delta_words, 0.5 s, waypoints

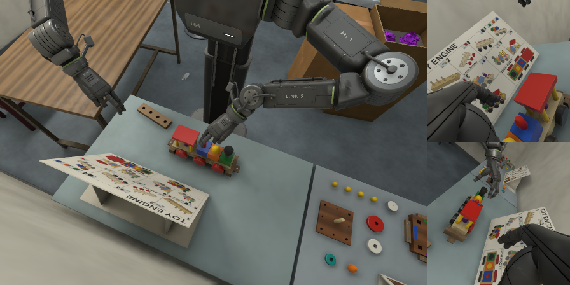R -286 549 414, 0 100 0, 80 0 -61, 81, tips 12 -10 103, 20 89 104, 5 90 105, -8 34 56, -18 32 50. L 35 631 353, -13 99 10, 76 4 65, 81, tips 12 10 103, 20 -87 105, 5 -90 105, -8 -34 56, -18 -32 50. Base. Camera 801, 5 89 46, 100 -6 0

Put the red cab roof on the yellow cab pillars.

R right 0 tipaway 0t500500500i500500500m500500500r500500499l500500500 L right 85 up 26 near 24 tipnear 5 cw 25 tipright 3t500500500i500498500m500500500l500500500 B500500500
